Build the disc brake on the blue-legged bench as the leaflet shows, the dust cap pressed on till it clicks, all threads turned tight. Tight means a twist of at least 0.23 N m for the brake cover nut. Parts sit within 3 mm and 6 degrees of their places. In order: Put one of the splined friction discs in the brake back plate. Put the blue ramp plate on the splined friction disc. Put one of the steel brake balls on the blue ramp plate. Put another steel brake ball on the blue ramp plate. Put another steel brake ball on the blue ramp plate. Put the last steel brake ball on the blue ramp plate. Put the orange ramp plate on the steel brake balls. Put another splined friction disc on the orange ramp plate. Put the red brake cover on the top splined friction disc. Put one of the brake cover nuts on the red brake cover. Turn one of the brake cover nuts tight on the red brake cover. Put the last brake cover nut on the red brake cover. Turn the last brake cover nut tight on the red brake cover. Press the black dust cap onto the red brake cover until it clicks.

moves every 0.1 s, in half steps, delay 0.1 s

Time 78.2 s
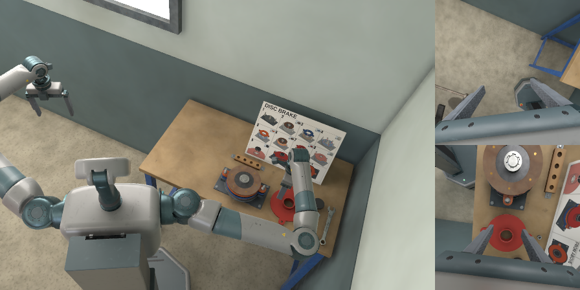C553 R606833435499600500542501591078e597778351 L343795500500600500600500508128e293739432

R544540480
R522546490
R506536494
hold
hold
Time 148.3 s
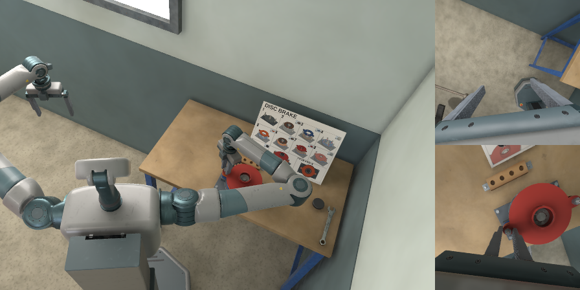C553 R539837463500600500561500421027e599775403 L343795500500600500600500508128e293740432

R499498498500348500500
R499498498500348500500
R499498498500348500500
R499498498500348500500
R499498498500348500500
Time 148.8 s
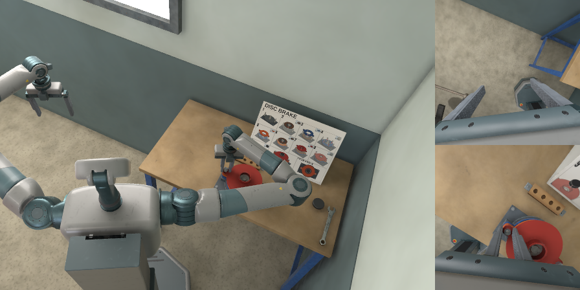C553 R539837463500600500599500513027e599776404 L343795500500600500600500508128e293740432

R499498498498348501500
R501498497498350501500
R501498497498350501500
R501498497501350502500
R499498498501348502500
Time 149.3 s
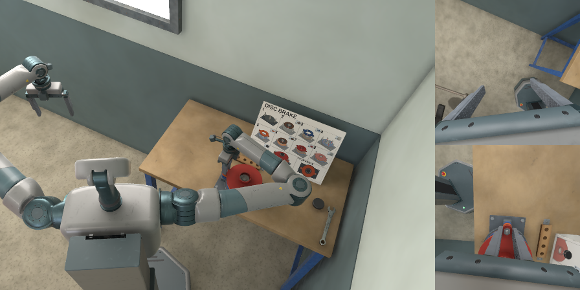C553 R539837463500600499530501595027e599776404 L343795500500600500600500508128e293740432

R499498498500348500500e499496503 Le502502503
R499498498500348500500
R499498498500348500500
R499498498500350500500
R499498498500350500500
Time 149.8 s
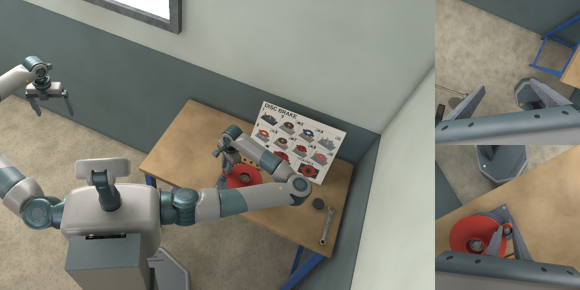C553 R539837463500600500433500574027e599776404 L343795500500600500600500508128e293740432

R499498498500350500500
R499498498500348500500
R499498498500376500500
R499498498500422500481
hold
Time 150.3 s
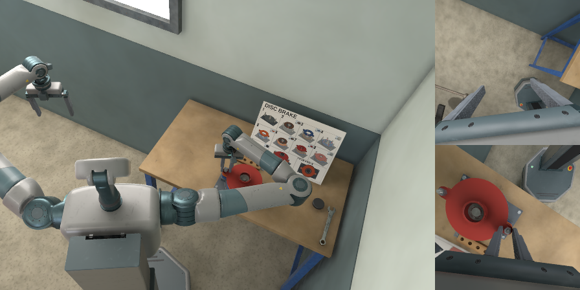C553 R539837463500600500400500492017e599776404 L343795500500600500600500508128e293740432

hold
hold
hold
hold
R501498497500546500500
R501498497500592500500
